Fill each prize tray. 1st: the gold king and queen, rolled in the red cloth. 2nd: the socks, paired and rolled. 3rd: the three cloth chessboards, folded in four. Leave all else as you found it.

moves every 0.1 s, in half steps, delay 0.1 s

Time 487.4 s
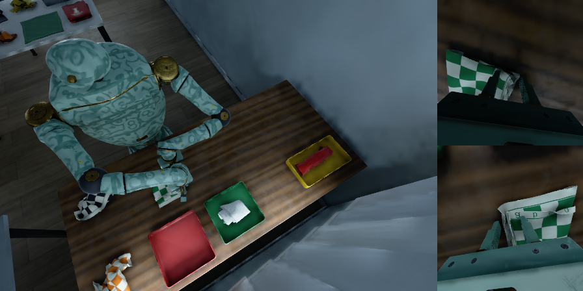C565 R452746307490599499414491450043e391668294 L440747331495600492586509550042e501697378

hold
hold
hold
R498506500501500496500 L502508498500500498500
R498514500503500496500 L504516499501500496500
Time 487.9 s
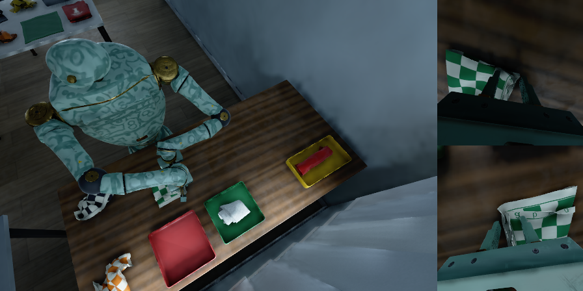C565 R452747307491600499414492450043e390668293 L440748331495600492586508550042e501697378

R498518500 L500518498
R500516500 L500514500
R498510502 L500508502
hold
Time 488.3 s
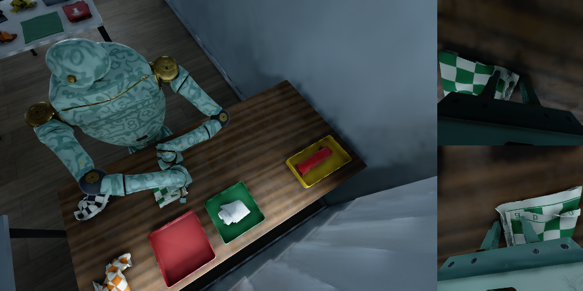C565 R452749306491600500414493450043e390670294 L440750331496600492586507550042e500698378

hold
hold
hold
R494506499500500502489 L496506499499500504489
R490506496497500504500 L492506497497500506500
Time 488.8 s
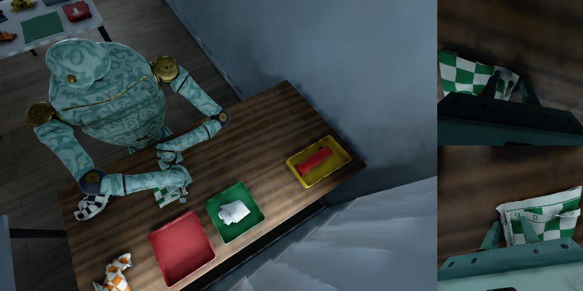C565 R452749306492600500414493450043e390670294 L440750331497600492586507550042e500698378

R490506496 L492506497
R494506499500500502500 L492506497499500504500
R496506499
R496506499502500500497
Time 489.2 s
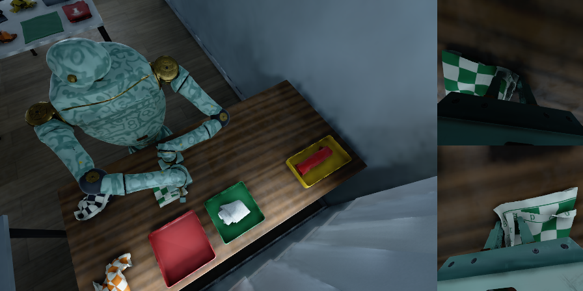C565 R451749306490599498414490450032e390670294 L440750331495600492586508550032e500699378

R496506499500500500496
hold
R498506500500500500503
R498506500502500500500
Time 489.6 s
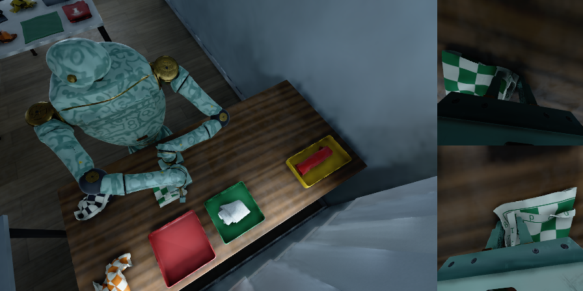C565 R451749306490599498414490450030e390670293 L440750330495600492586508550033e500698378

hold
hold
R492506497497500504490 L489506494495500507490
R489506494497500506500 L485504491494500509490
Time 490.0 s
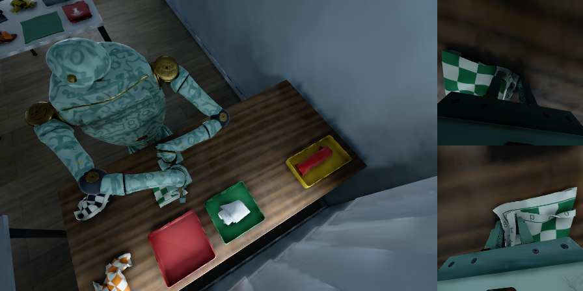C565 R451749306489599498414489450027e390669294 L440750330494599492586509550027e500699378

R491506494499500506500 L487506492495500507490
R494506497500500502500 L493506495497500504496
hold
hold
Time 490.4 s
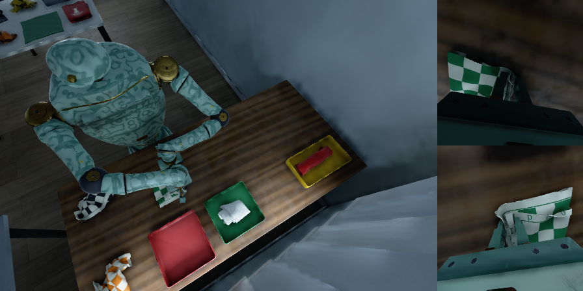C565 R450749305487599497414487450021e391669294 L438750330492599490586512549020e500699379

L498506498
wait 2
R493506495499500504490 L493506495497498504490
R487506492497500506490 L489506492495498507490
R491506494497500504493 L491506494495500505494
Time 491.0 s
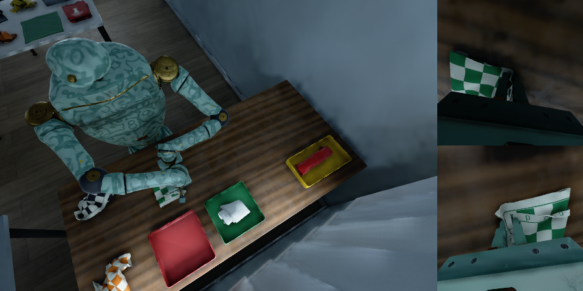C565 R449749305485599496415485450014e391669294 L437750329490599489585515550011e500700379

R494506497500500502493 L494506497498500502494
R496506497500500502494
R496506497500500500494
R498506498500500500494
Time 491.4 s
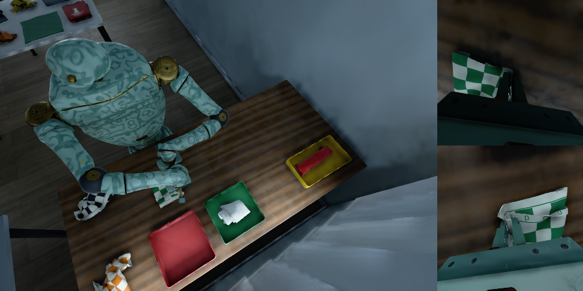C565 R449749305485599496415484450012e391668294 L437750328489599488585516550008e500701380

hold
hold
hold
R496502497500500498500 L500500502502500498500
R496494497503500496500 L500494502505500497500
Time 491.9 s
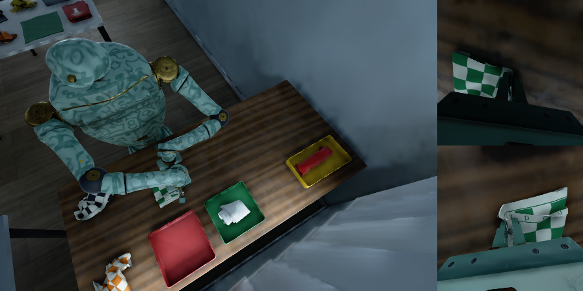C565 R449749305484599496415485450012e391669294 L437750328489599488585516550008e500701380

R496486497503502494500 L498488500505502495500
R496478497503502492500 L496480499506500491500
R494470497505500493495 L496472499506500491490
R494468497505500493500 L494470499505500493500
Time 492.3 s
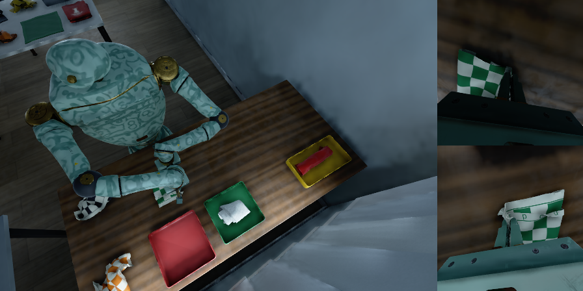C565 R448745304490599499414491450005e386666290 L436746328494599491586509550004e499696373

R496478497 L496480499
hold
R500498502500500500490
hold
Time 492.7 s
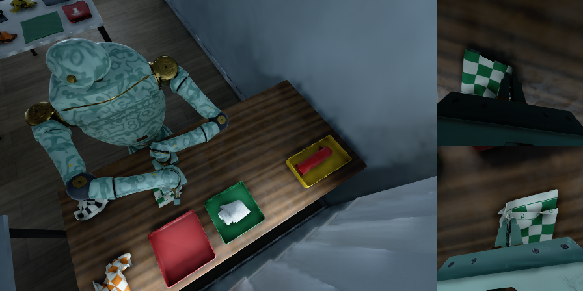C565 R447742304491600500414493450005e385664288 L436743328496600492586507550004e499694371

R500500500
hold
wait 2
R500508502497500504500 L502510502488500496500e499520518
R502514502497500506500 L503522505479498494500
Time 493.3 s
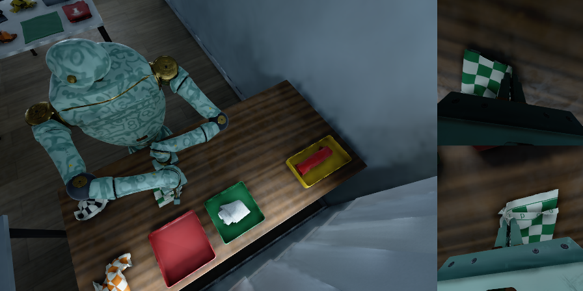C565 R447742304491600500414492450005e385665289 L436743328496600491586508550004e499695372

R504516503497500508500 L503526505479498494500
R504514501495500507500 L500526502483498493500
R500508500 L498516502489498494500
R500502500
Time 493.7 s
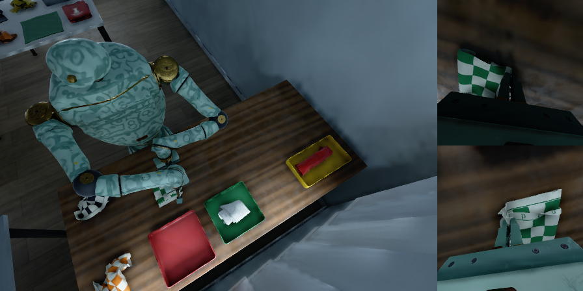C565 R448746304486599497414486450005e389666292 L436748328501597477586511550004e498701377

hold
L500506502
hold
R500498500500500500516
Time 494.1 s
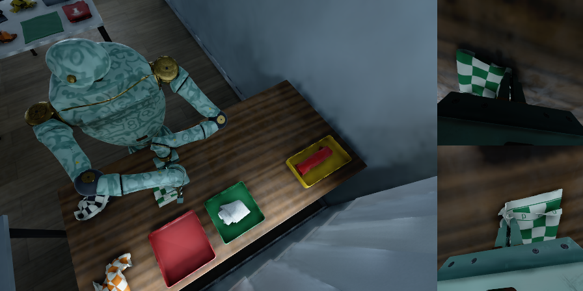C565 R448746304486599497414486450005e389666292 L436748328502597476586511550004e498701377

R503498505
R509500510502500498500
hold
R501500504500500498500
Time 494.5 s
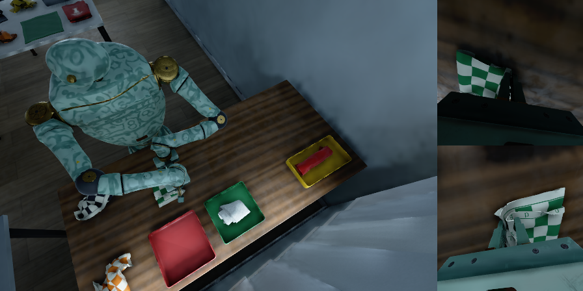C565 R449746306487599498414487450021e390667293 L436748328502597476586511550004e498701377

R500498502
hold
hold
hold
R503500507503500496517
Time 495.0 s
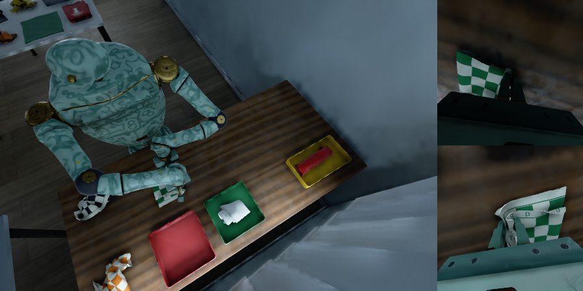C565 R449746306487599498414488450021e389667292 L436748328501597477586511550004e498701377

R506500511503500494500
R502502511503500494500
R499506506
hold
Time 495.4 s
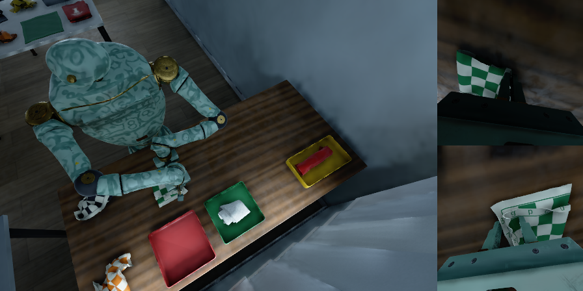C565 R450746308491600500414492450038e388668292 L436748328501597477586511550004e498701377

hold
R500500502
hold
hold
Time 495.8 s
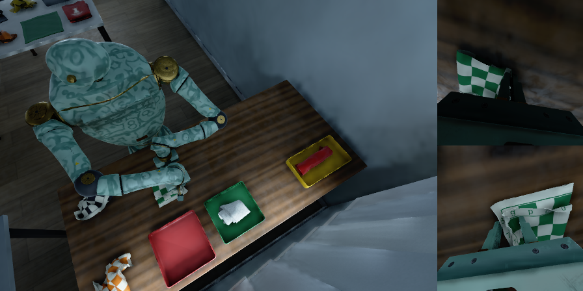C565 R450747308491600500414492450038e388668292 L436748328501597477586511550004e498701377

R500506500
R500514500
R500518500
R500516500
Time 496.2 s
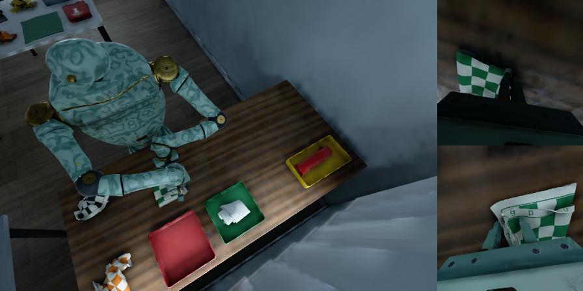C565 R450749308491600500414492450038e388669292 L436748328501597477586511550004e498701377

hold
hold
hold
R494510499500500502490
R490510496497500506500
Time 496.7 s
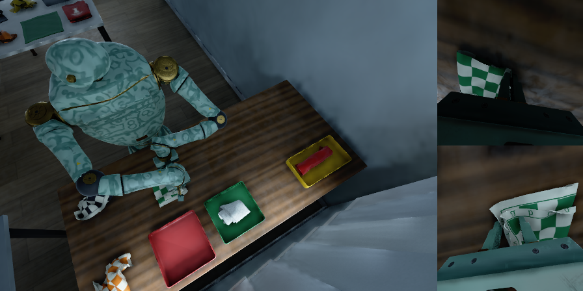C565 R449749308491600499414492450029e388669292 L436748328502597477586511550004e498701377

R490508496
hold
hold
hold
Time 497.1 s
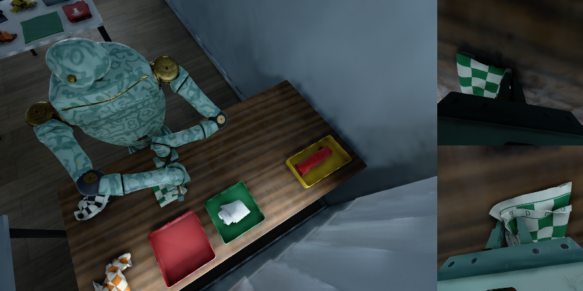C565 R449749307489599498414490450028e389669292 L436748328501597476586511550004e498701377

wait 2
R491508494499500506490
R487508492497500508500
R489508494
R492508497499500504497
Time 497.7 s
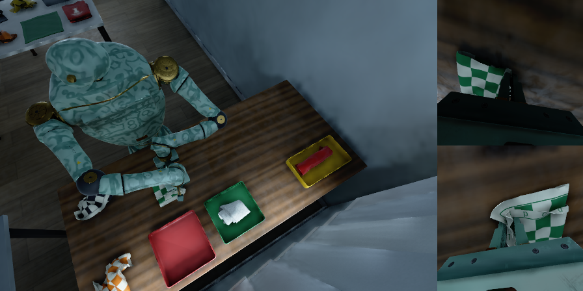C565 R448749307487599497414487450019e389668293 L436748328502597477586511550004e498701377

hold
hold
hold
hold
R491508494500500502492
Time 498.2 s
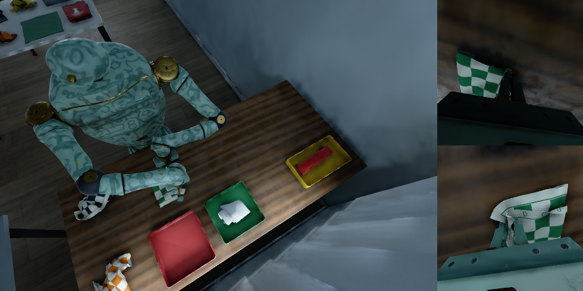C565 R447749307486599497414486450017e389668293 L436748328502597477586511550004e498701377

R487508494499500504492
R491508494497500504495
R494508497500500502495
hold
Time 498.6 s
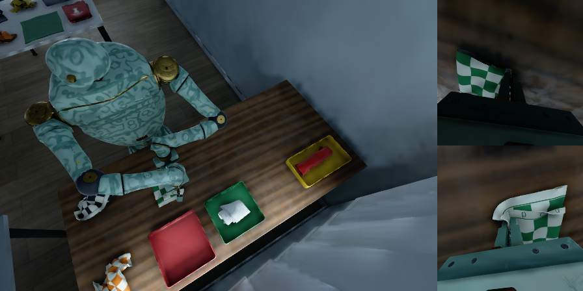C565 R446749306485599496415485450006e389668293 L436748328502597476586511550004e498701377

hold
hold
R496502497500502500490
R496494497502502498500 L500502500
R496480497509500497500 L498490498504500499500
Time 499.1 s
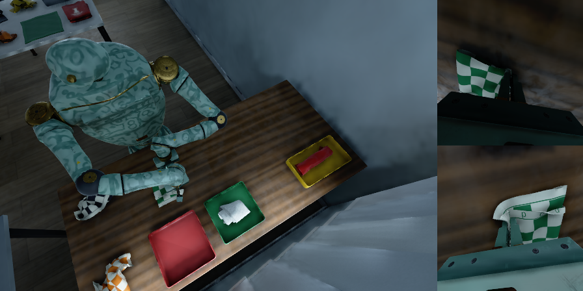C565 R446749306485599497414485451005e388668292 L436748328502597477586511550004e498701377

R496468497511500496500 L494476497506500499500
R495458495513502494500 L491462494507500497500
R495454495513502494500 L487456494507502495500
R497470495509500495500 L490470496
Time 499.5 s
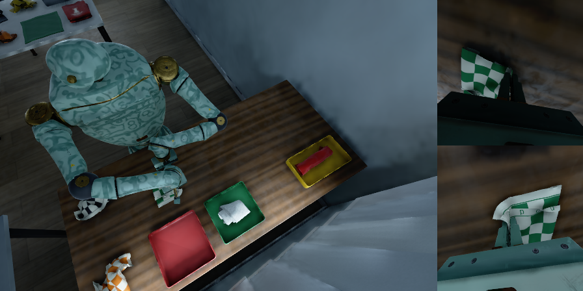C565 R445742305488599505414492450005e383664287 L435743327503598480586507550004e497695369

R498490498 L496490499502500498500
hold
hold
hold
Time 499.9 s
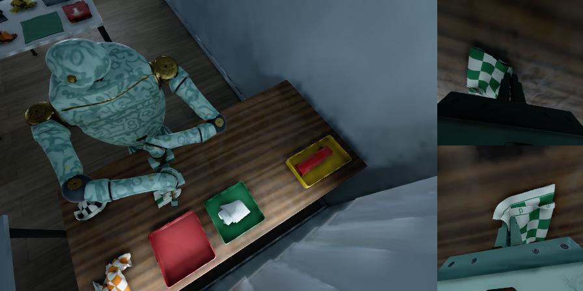C565 R445739305490599508414495450005e382664287 L434740327505598482587505550004e497694368

hold
R500498500
R496492497502504498500 L496492497502504498500
R486474487505514495500 L486472489503512492500
R475458480507518493500 L475458482504518490500
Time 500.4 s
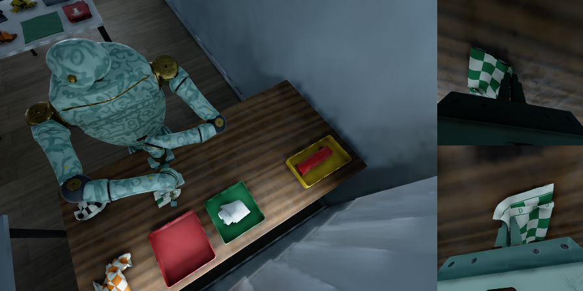C565 R444737304492599509411497454005e379663285 L433738326506598483589503546004e495691364

R471450477505512495500 L473452479501512494500
R473450477502508498500 L475452480500506498500e480464460
R478452476500508500500 L481452481498506498500e483468467
R478452474500510500500 L483452481496510497500
